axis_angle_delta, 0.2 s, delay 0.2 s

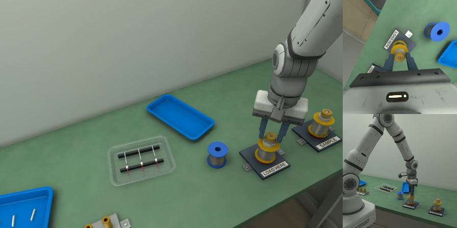R 490 -146 103, 0 0 -100, 60 80 0, 34. Base. Camera 113 195 608, 72 -16 -68, -26 -96 -5

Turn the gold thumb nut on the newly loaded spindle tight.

position: -0.1 0.0 0.0; rotation: 0.07 -0.09 -0.99 0.2; gripper: 1.7
base: 0.0 0.0 0.0
